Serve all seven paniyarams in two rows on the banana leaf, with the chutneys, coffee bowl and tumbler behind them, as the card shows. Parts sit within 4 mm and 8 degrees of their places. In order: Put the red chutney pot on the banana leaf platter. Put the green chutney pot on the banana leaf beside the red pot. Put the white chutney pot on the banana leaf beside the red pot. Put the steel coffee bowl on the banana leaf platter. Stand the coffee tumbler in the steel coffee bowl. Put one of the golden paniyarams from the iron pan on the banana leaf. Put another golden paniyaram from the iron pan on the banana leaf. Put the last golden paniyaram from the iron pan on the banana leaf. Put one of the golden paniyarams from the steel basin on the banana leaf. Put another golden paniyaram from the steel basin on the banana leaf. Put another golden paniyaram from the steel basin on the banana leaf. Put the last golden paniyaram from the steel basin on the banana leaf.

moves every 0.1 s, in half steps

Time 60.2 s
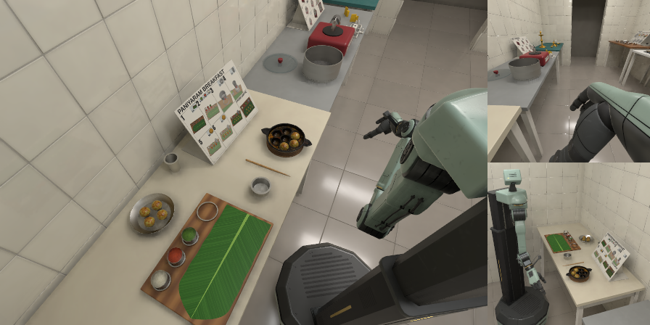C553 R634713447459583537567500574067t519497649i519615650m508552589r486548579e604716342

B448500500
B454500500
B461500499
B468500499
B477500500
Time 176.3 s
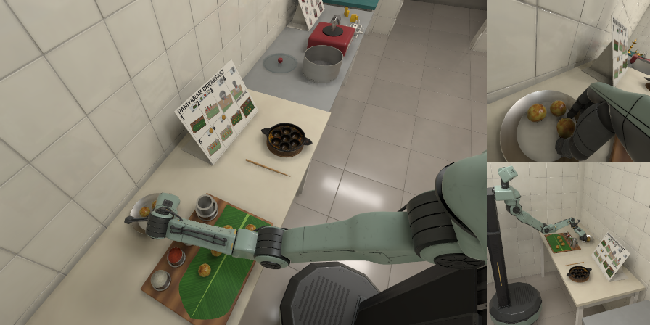C553 R408731360466594505513500599025t520525649i520587650m508552589r486549579e512683309

Rt500505500i501493500
Rt500500499i500496499
Rt500503499i501493498m500500499r500500499
Rt501508498i501491498m500500496r500500496
Rt501509499i501493499
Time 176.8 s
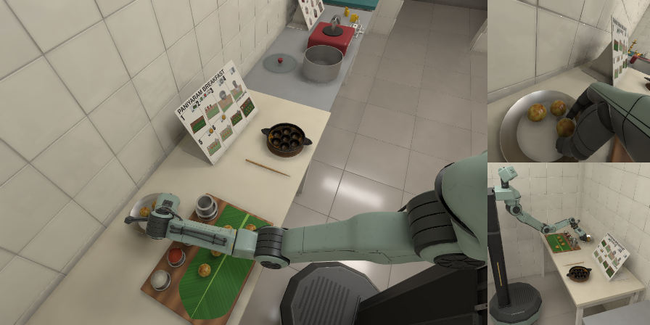C553 R408731359466594505513500599023t520525649i520583650m508552586r486549577e512683309

R500500500m500500496r500500496
Rm500500496r500500497
R500500500m500500496r500500497
R500498500m500500496r500501497
R500488500
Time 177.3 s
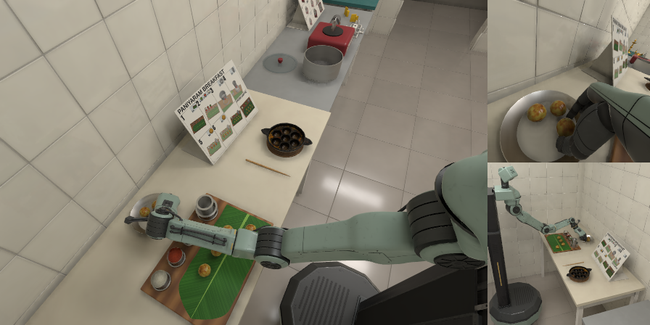C553 R408731359466594505513500599023t520526649i520584650m508552580r486550572e512683309

R500476500m500500496r500501497
R500462500500496500500
R504452498500492500500m500501497r500501497
R518450493500484500500
R532456487500474500500
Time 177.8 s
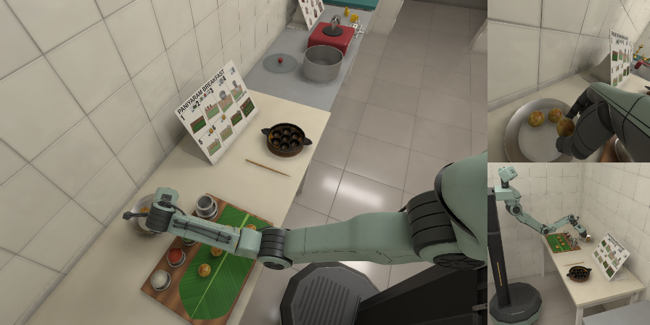C553 R410720358466594501503500600023t520526649i520584650m508553576r486551568e514686309

R547466482498468500500
R557474478498466500500
R565480474500466500500
R573484468500464500500
R581488465500462500500
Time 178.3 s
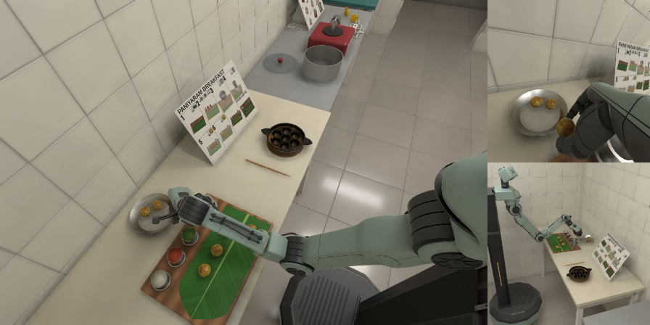C553 R428713350466594490470499596023t520526649i520584650m508553576r486551568e531700308

R587490463500462498500
R587494461498462498500
R587498461498462498500
R587502461498462498500
R587504463498462500500
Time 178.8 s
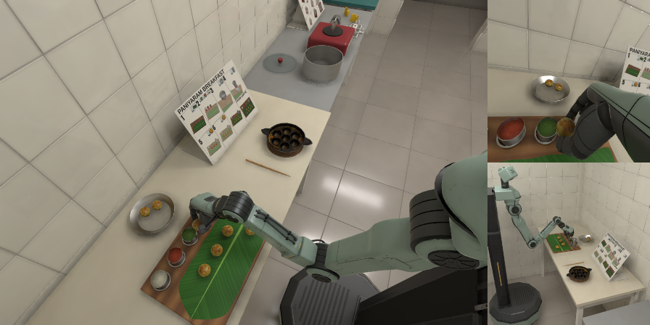C553 R452711339472594480439499579023t520526649i520584650m508553576r486551568e552710306

R587508461498462500500
R585510461498462498500
R581514463498462498500
R577520465498462498500
R573526468498462498500
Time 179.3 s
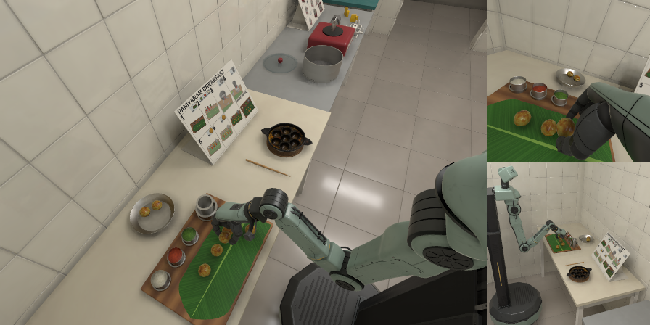C553 R475715329481594472415499553023t520526649i520584650m508553576r486551568e572716301

R565530472498464498500
R549536478498468500500
R533538485498472500500
R518534491498480498500
R508526496500488498500
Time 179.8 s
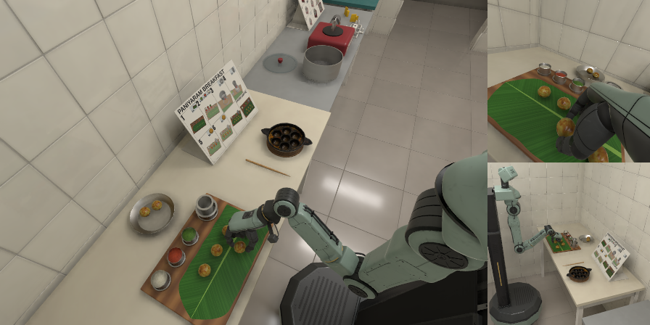C553 R486724324489594467405500530023t520526649i520584650m508553576r486551568e582717297

R502516500500494500500
hold
hold
R500504500500498498500
R502510500
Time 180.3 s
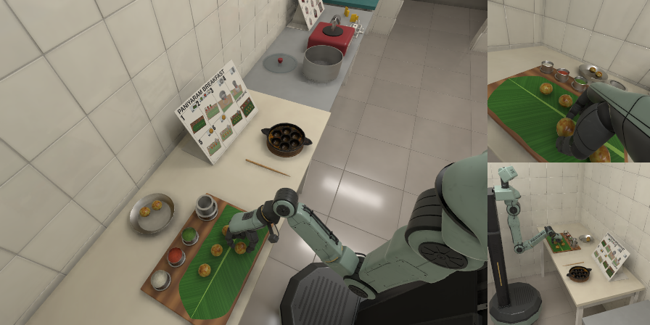C553 R486726324491594467404500527023t520526649i520584650m508553576r486551568e582717296

R500512500
R500512500
R500510500
R500508500t500506499i500494499m500501500r500501500
Rt500502500i500498500m500501500r500501500
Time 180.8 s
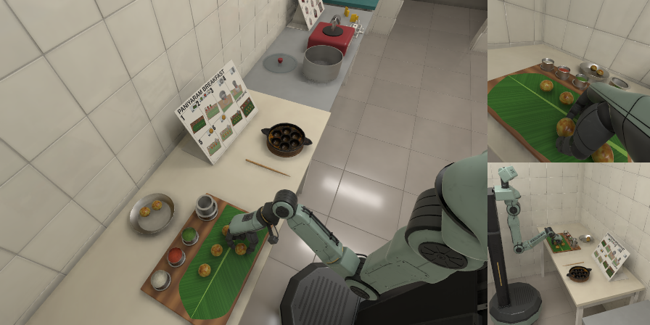C553 R486729324491594467404500527023t520526649i520584650m508554576r486551568e583717296

Rt500499500i500501500m500499500r500499500
Rm500499500r500499500
Rt500499500i500501500
Rt500499500i500501500
Rt500497500i500503500
Rt500496500i500505500m500500504r500499503
Rt500497500m500500507r500499506
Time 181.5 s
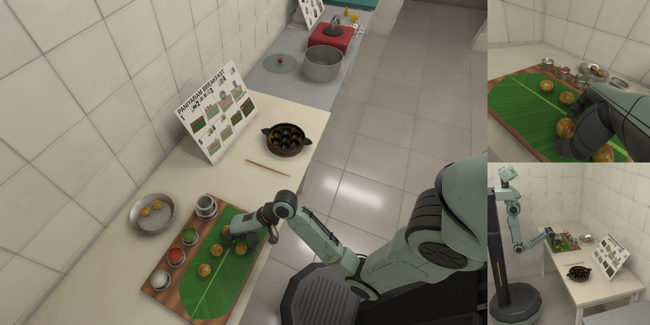C553 R486729324491594467404500527030t520522649i520590650m508553578r486550570e584717296

Rt500499500m500498509r500499506
Rm499500507r500499507
Rm499500506r500499506
Rm500501504
Rr500500502
hold
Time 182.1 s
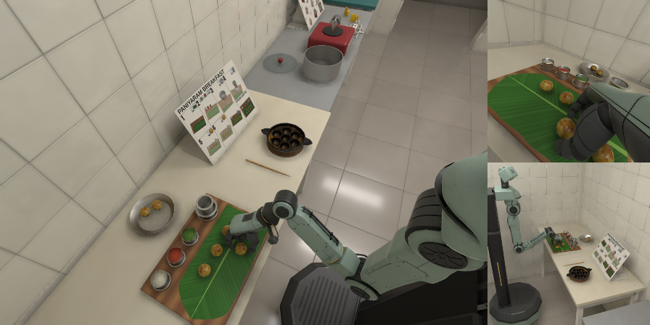C553 R486729324491594467404500527031t520521649i520591650m508552589r486548579e584717296

R500498500
R502490502
R502478502
R500462504500502500500
R494450510
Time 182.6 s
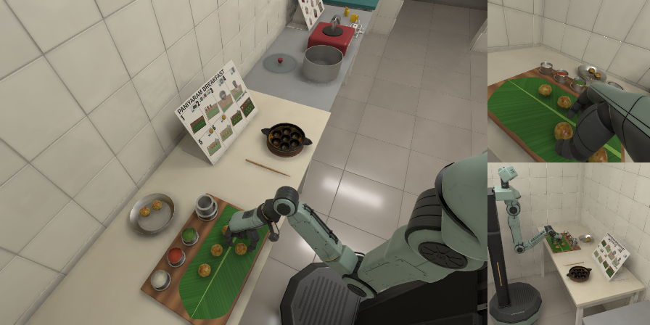C553 R486723325490594467404500528031t520521649i520591650m508553589r486549579e582717297

R473448523500506500500
R449454534500510500500
R426466544500510500500
R414478551500510500500
R410486553500510500500
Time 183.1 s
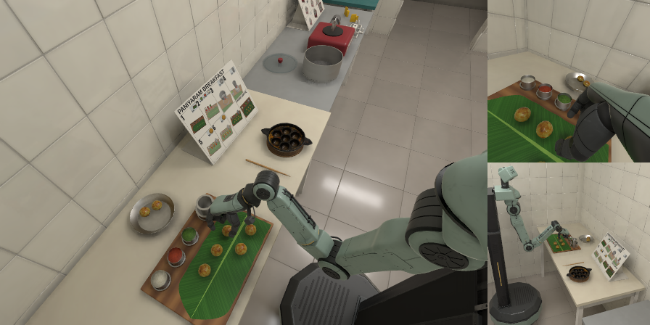C553 R468713336488594468407500536031t520521649i520591650m508553589r486549579e564713309

R410492553500510500500
R410498551500510502500
R408502551502512502500
R408504549502512502500
R408504549502510502500
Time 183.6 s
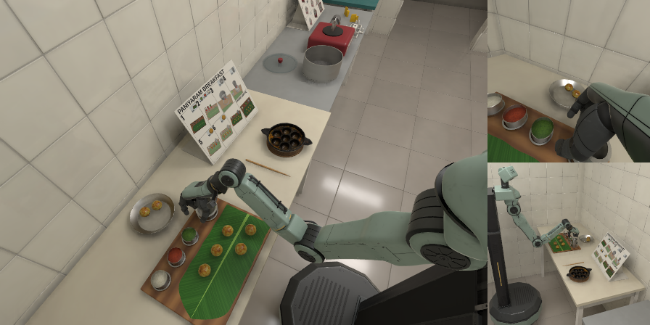C553 R443713350486594468410501545031t520521649i520591650m508553589r486549579e545705319

R408508549502510502500
R408510549502510502500
R408512547502510502500
R408514547504512502500
R414518543504512502500
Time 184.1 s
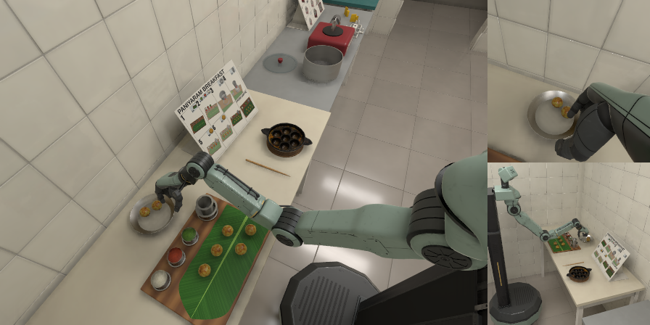C553 R417716363483594470415502552031t520521649i520591650m508553589r486549579e527691328

R421520537502512502500
R433522534502510502500
R445524528504510504500
R463526521504510504500
R482524511502508502500
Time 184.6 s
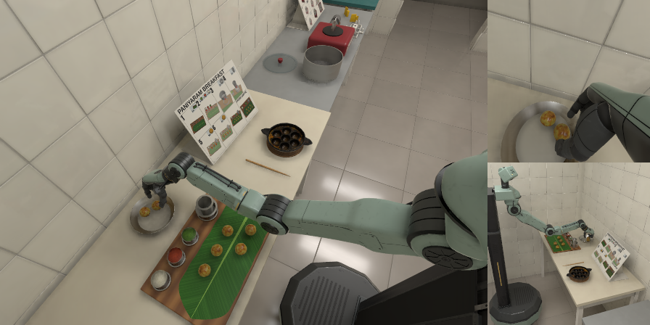C553 R402721370481594472419501559031t520521649i520591650m508553589r486549579e515678332

R494516506
hold
hold
R500502500
hold
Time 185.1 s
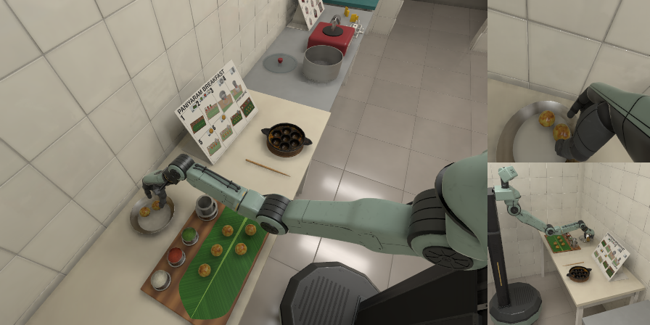C553 R401723371480594473420500560031t520521649i520591650m508553589r486549579e515678332

hold
R498504500
R496512500
R496520498
R496526496
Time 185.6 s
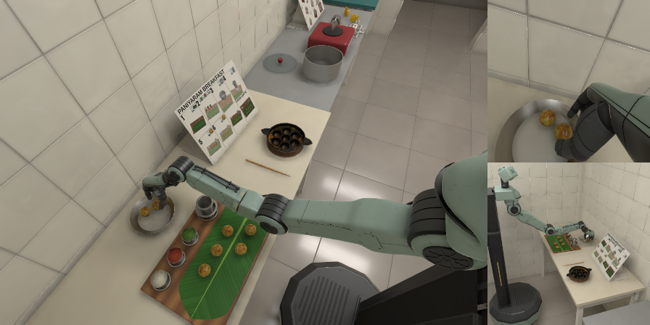C553 R400726371480594473420500560031t520521649i520591650m508553589r486549579e515677332

R496526498
R498522498
R500518498
R500514498
hold
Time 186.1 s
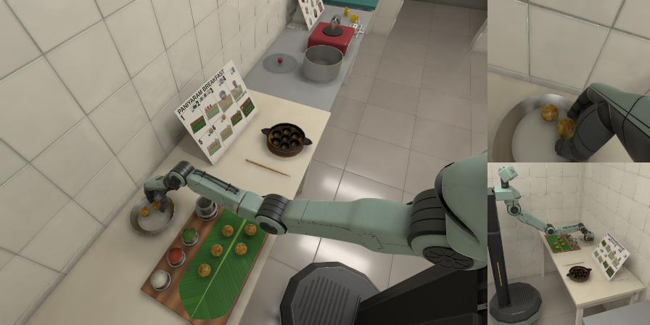C553 R400731371480594473420500560031t520521649i520591650m508553589r486549579e514677332

hold
Rt500501500i500498500
Rt500505500i500495500
Rt500508500i500491500
Rt500506500i500494500
Rt500504500i501494500
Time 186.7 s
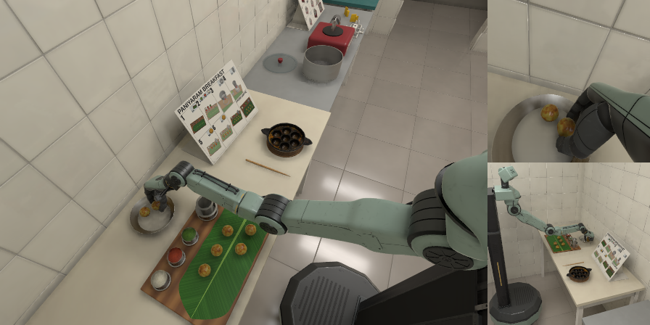C553 R400731370480594473420500560023t520527649i520585651m508553589r486549579e514677332

Rt500502499i501495499
Rt500506498i501492498m500500497r500500497
Rt500508498i500492498m500500496
Rt501510499r500500496
Rt501509499i501493499m500500496r500500497
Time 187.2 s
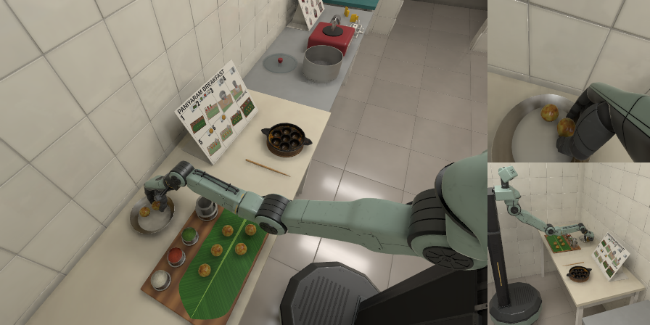C553 R400732370480594473420500560022t519527648i520583650m508553586r486549576e514677332

R500500500m500500496r500500497
Rm500500496r500500497
Rm500500496r500501497
hold
R500492500m500500497r500501497
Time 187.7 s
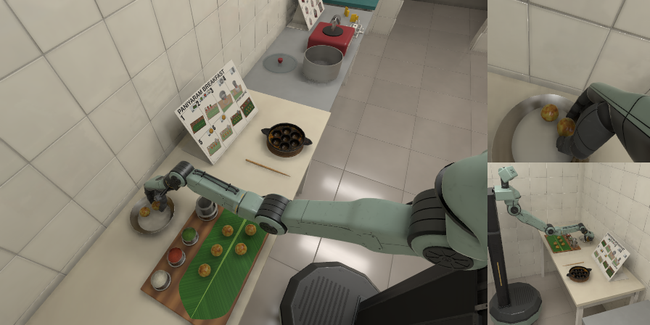C553 R400732371480594473420500560022t520527649i520584650m508553580r486549572e514677332

R500480500m500501497r500501497
R502464496500498500500
R506454490500496500500m500501498r500501498
R521456473500490500500
R538466455500484500500
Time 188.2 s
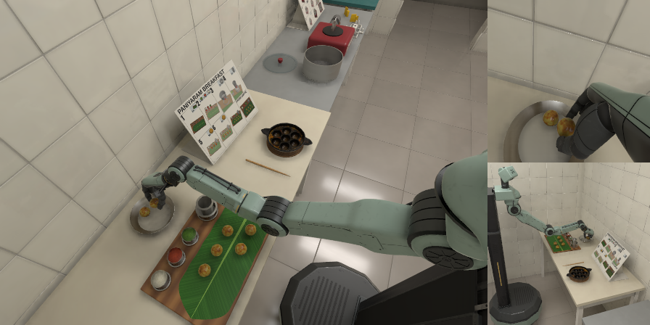C553 R401723369480594472419500558022t520527649i520584650m508554576r486551568e516680330

R552476442500482500500
R562482436498482500500
R570484434498482498500
R574486432498482498500
R578490431498482498500
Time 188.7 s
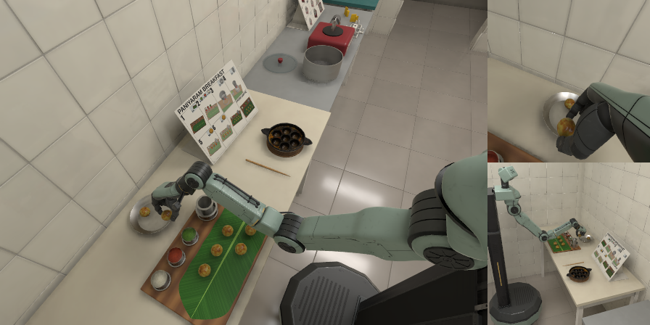C553 R420717350484594470410499543022t520527649i520584650m508554576r486551567e530695322

R580492429498482498500
R582492431498482498500
R582494431496482498500
R582496433496482498500
R582500433498482498500
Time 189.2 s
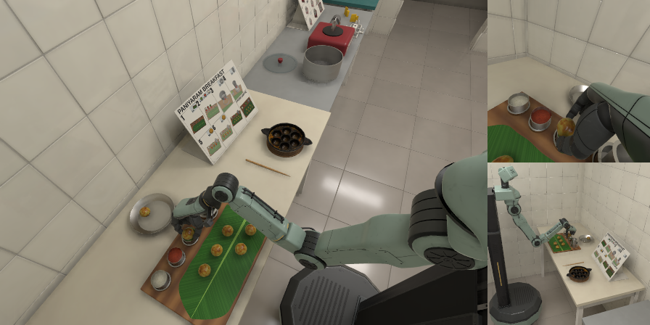C553 R443714332489594468404499529022t520527649i520584650m508554576r486551567e546707313

R584504435498482498500
R584506435498480498500
R584512437498480496500
R582520439498482496500
R572526444498482498500
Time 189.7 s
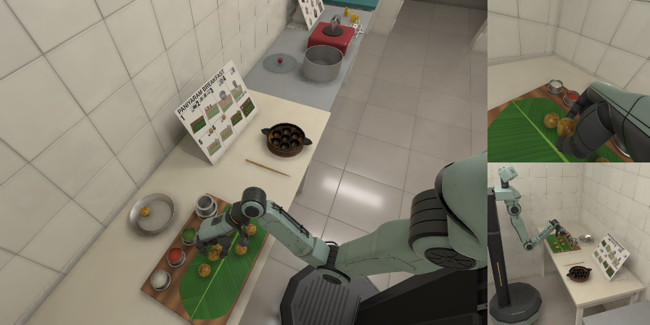C553 R466717314495594467401499513022t520527649i520584650m508554576r486551567e564714304

R558534456498482498500
R539536469498486498500
R523532483498492498500
R510522492498494500500
R502512496
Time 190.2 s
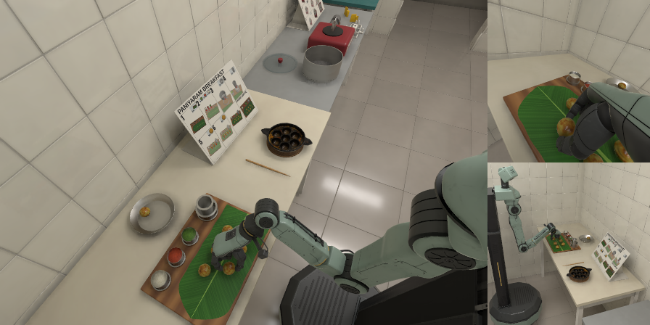C553 R476725307499594466400500503022t520527649i520584650m508554576r486551567e575716299

hold
R500500500
hold
R500502502
R500508502
R502512500
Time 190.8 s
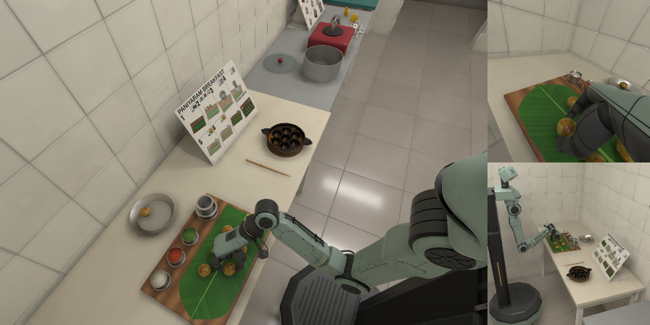C553 R476727307499594466400500502022t520527649i520584650m508554576r486551567e575716299

R502512500
R500510500
R500508500
R500506500t501505499i500495499
Rt500501500i500499500
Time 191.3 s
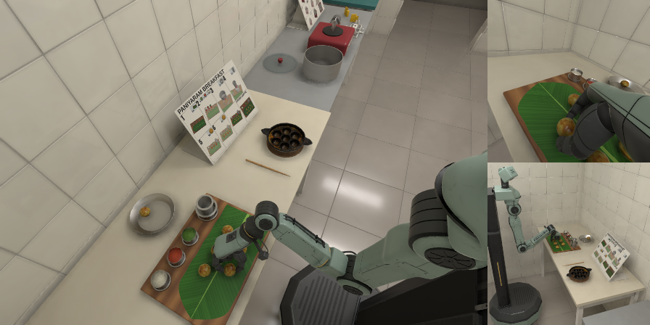C553 R476729307499594466400500502023t520527649i520584650m508554576r486551567e577716298

Rt500499500i500501500
hold
Rt500499500i500501500
Rt500499500i500501500
Rt500496500i500504500
Rt500495500i500505500m500499506r500498505
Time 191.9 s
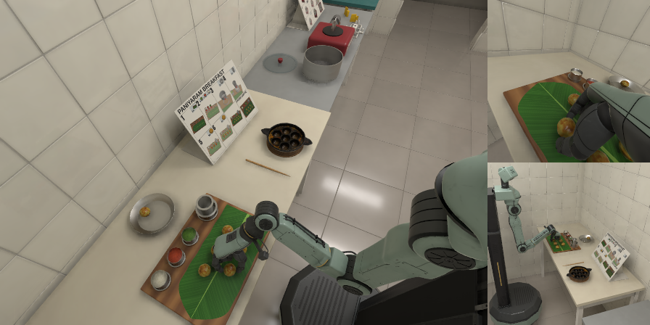C553 R477729307499594466400500502027t520524649i520587650m508554576r486551567e577716298

Rt500497500m500498509r500497507
Rm500498509r500498509
Rm500500507r500500507
Rm500501505
Rr500500502
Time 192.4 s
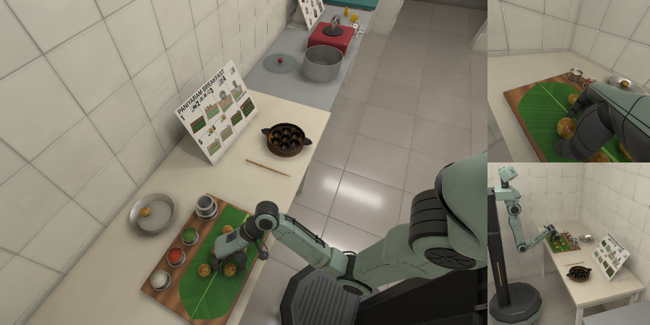C553 R477729307499594466400500502031t520521649i520591650m508552588r486549578e577716298

hold
Rr500500501
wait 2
R500490502
R500478504
R498464506500504500500
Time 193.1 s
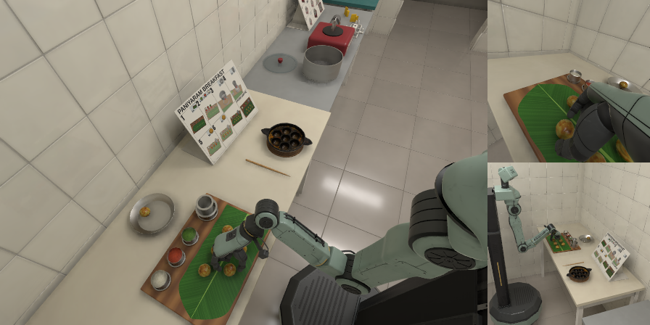C553 R477726307499594466400500502031t520521649i520591650m508553589r486549580e576716299

R492456512500506500500
R473464521498516500500
R455474530494526500500
R437482538492530500500
R423488541490532502500
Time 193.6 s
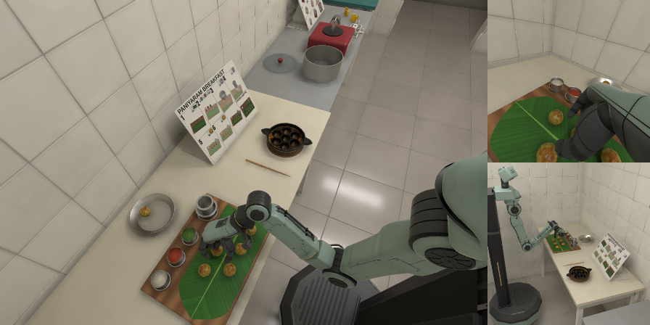C553 R464718315492592462403501523031t520521649i520591650m508553589r486549580e566714303

R414492543488534504500
R410494545488534506500
R410496547490534508500
R410498547490534508500
R410498547490534510500
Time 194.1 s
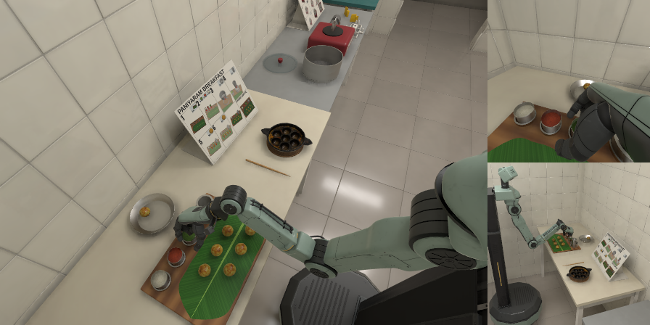C553 R439716327475586456414502552031t520521649i520591650m508553589r486549580e552710309

R410500549492534510500
R412502551492532510500
R412502551492532512500
R414504553494534512500
R418506555494534512500
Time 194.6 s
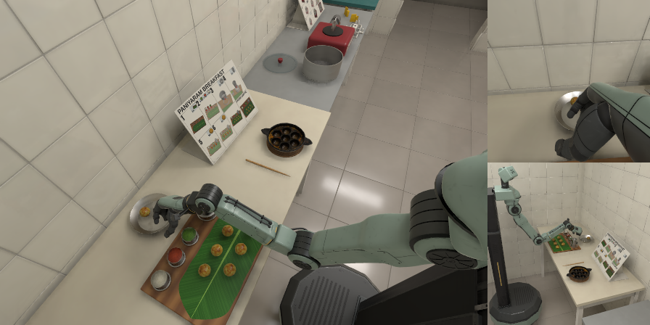C553 R414717342455580459434501575031t520521649i520591650m508553589r486549580e538703314

R420508557494534512500
R424510559494536512500
R434514560496536512500
R446518558498534510500
R464520549500530508500
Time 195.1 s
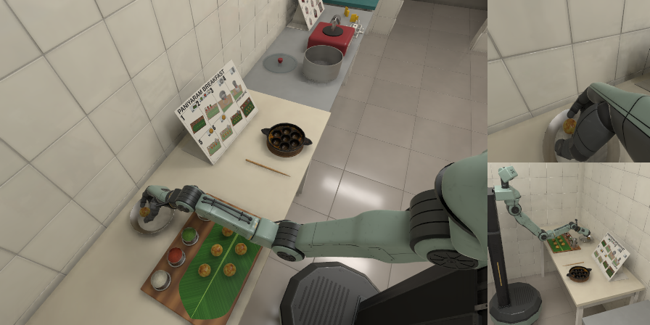C553 R394720358437572471460501591031t520521649i520591650m508553589r486549580e526694317

R479520539502524506500
R491520528502518504500
R499516516500512502500
R502510508
R502504502502502500500
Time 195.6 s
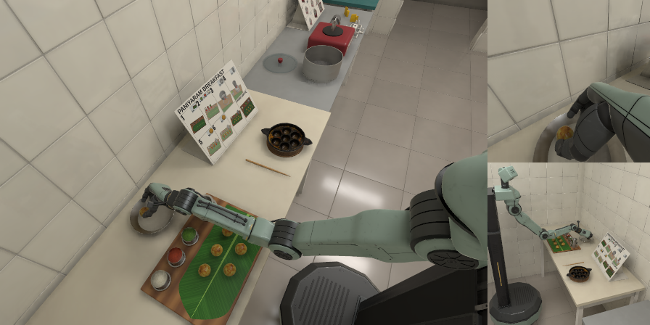C553 R392724364433571479470501595031t520521649i520591650m508553589r486549580e523692318

R500500500502502500500
hold
hold
R498508500
R496514500
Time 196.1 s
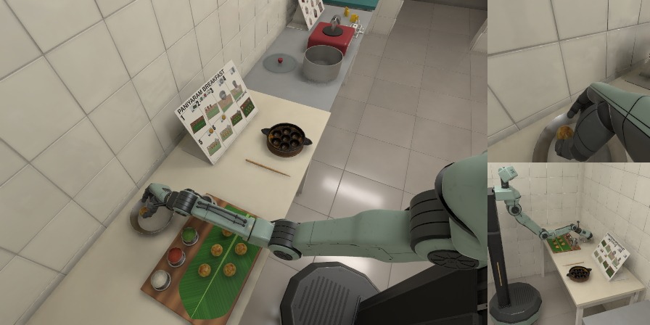C553 R392725364433571480471500596031t520521649i520591650m508553589r486549580e523692317

R492522500
R490526498
R492526498
R496522498
R498516500
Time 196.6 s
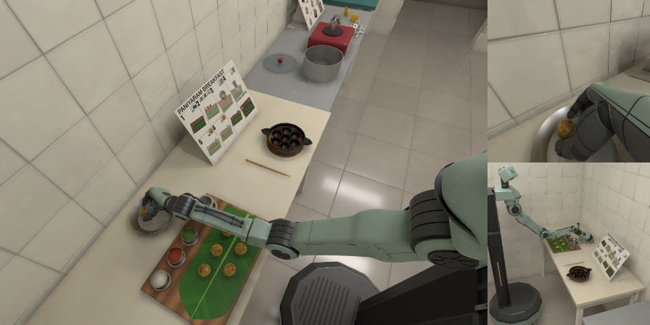C553 R390731363433571479471500596031t520521649i520591650m508553589r486549580e521690318

R498510500
R498504500
hold
hold
Rt500502500i500497500
Rt500506500i500494500
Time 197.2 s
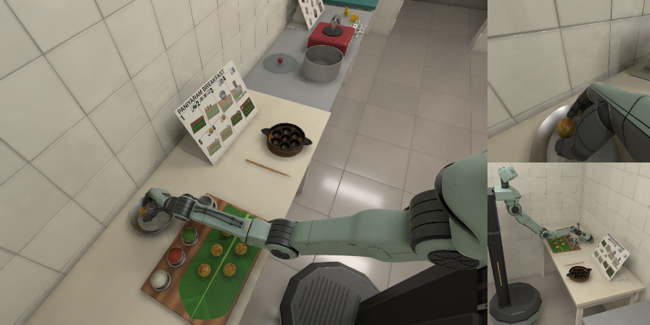C553 R390732363433571480471500596030t520522649i520589650m508553589r486549580e521690318

Rt500509500i500494500
Rt500505500i500494500
Rt500499500i500498500
Rt500502499i501494499r500500499
Rt500508498i501491498m500500496r500500496
